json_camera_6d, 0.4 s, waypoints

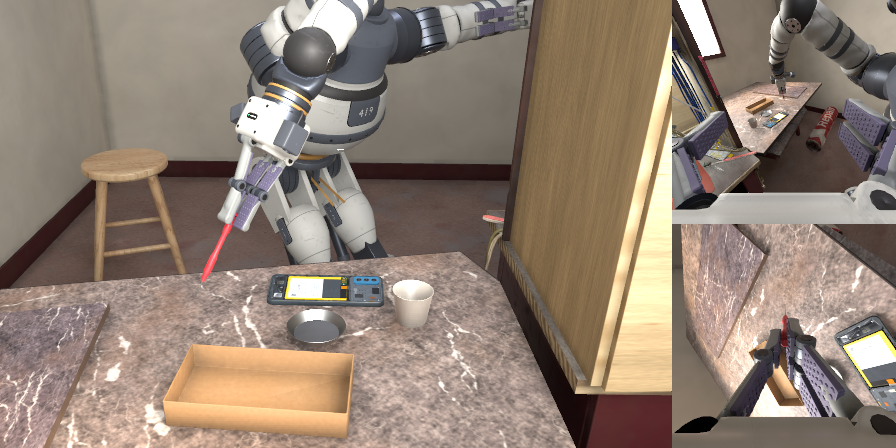R -133 -15 810, -43 90 -3, 56 28 78, 6. L 311 -368 1129, -75 33 -57, -65 -18 74, 120. Camera 461, 1 -91 -42
{"right": {"position": [-0.133, -0.015, 0.810], "rotation": [-0.713, -0.320, 0.623, 0.555, 0.284, 0.782], "gripper": 0.006}, "left": {"position": [0.311, -0.368, 1.129], "rotation": [-0.146, -0.927, -0.347, -0.647, -0.176, 0.742], "gripper": 0.120}}

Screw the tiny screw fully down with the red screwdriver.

{"right": {"position": [-0.111, -0.038, 0.828], "rotation": [-0.705, -0.332, 0.627, 0.669, -0.016, 0.743], "gripper": 0.007}, "left": {"position": [0.311, -0.368, 1.129], "rotation": [-0.146, -0.926, -0.347, -0.647, -0.176, 0.742], "gripper": 0.120}}
